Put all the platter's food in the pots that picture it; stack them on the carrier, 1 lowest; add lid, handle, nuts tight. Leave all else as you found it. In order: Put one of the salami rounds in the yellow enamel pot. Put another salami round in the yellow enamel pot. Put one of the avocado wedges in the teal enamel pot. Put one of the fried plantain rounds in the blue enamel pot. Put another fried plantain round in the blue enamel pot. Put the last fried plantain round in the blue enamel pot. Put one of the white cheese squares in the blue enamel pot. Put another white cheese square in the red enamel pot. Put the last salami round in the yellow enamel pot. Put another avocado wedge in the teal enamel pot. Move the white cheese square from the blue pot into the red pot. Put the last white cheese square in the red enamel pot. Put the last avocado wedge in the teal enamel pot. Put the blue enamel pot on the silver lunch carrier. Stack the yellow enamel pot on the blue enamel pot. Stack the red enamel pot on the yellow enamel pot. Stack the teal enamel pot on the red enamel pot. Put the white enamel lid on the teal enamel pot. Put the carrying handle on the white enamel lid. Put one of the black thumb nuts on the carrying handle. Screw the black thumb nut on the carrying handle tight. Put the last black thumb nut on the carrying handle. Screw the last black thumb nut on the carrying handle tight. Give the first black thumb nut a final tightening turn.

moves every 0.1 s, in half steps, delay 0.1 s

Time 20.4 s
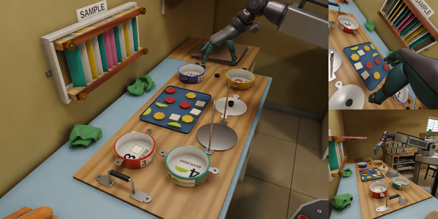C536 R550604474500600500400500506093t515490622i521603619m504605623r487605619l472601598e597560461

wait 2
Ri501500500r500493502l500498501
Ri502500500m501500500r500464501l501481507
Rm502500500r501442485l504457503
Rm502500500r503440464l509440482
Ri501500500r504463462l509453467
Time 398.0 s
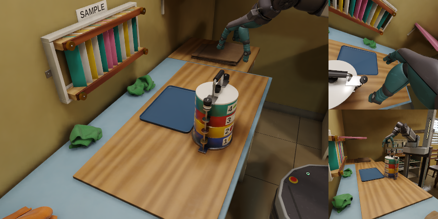C536 R556584450493600497441498580093t515490622i524603619m506605623r492532578l482532570e603541433

R501488516503464497500
R499488514503464497500
R499488514500464497500
R499488514500464497500
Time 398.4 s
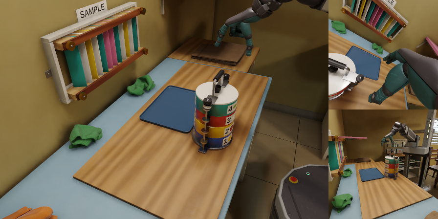C536 R557581453496600498419498558093t515490622i524603619m506605623r492532578l482532570e607538442

R499488514503464497500
R499488514503464497500
R499488514500462497500
R501486516500462497500
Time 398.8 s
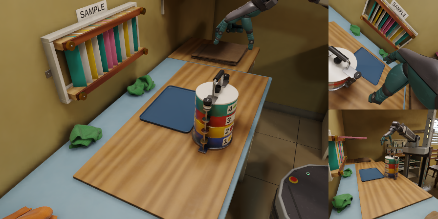C536 R557579456498600498406499534093t515490622i524603619m506605623r492532578l482532570e609535450

R499488514503464497500
R499490511503470497500
R498494510501478499500
R498496507499488499500
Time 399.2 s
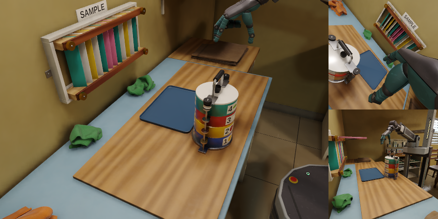C536 R557576458500600500401500512093t515490622i524603619m506605623r492532578l482532570e609533456

hold
R500500503500500500500
hold
hold
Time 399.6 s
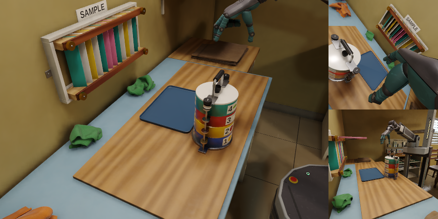C536 R557576458500600500400500510093t515490622i524603619m506605623r492532578l482532570e609533457

hold
hold
hold
hold
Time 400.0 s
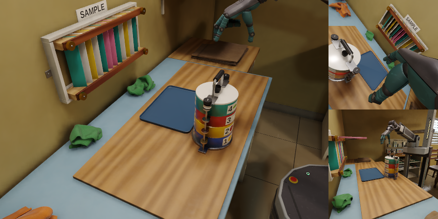C536 R557576458500600500400500510093t515490622i524603619m506605623r492532578l482532570e609533457

hold
hold
hold
hold
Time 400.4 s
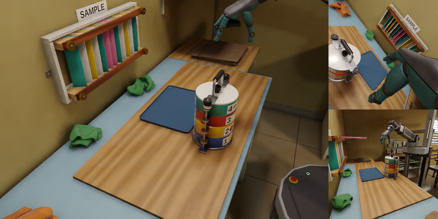C536 R557576458500600500401500510093t515490622i524603619m506605623r492532578l482532570e609533457

done
